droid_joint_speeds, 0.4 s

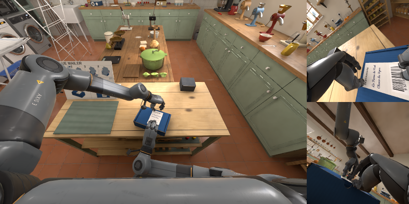R joints 9 14 -79 81 -86 -100 115, 404 5 875, 87 -24 -44, 39 -20 90, 16, tips 16 30 123, 25 62 125, 6 62 124, -13 40 66. L joints 89 39 -122 86 -17 12 106, 528 -32 864, 0 -2 -100, -29 96 -2, 28, tips 17 -26 123, 26 -71 125, 6 -71 125, -13 -40 66. Torso joints 701. Head -1 52. Camera 122 -1 1450, 62 -1 -78, -1 -100 0

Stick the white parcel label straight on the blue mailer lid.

[0.00, 0.01, 0.00, 0.01, -0.01, 0.00, 0.00, 0.86, 0.001, 0.003, 0.002, 0.000, 0.000, 0.000, 0.000, 0.000, 0.000, 0.000, 0.000, 0.000, 0.13, 0.18, -0.07, 0.38, -0.10, -0.06, -0.01, 0.67, 0.006, 0.006, 0.000, 0.000, 0.000, 0.000, 0.000, 0.000, 0.000, 0.000, 0.000, 0.000, 0.001, 0.00, 0.00]
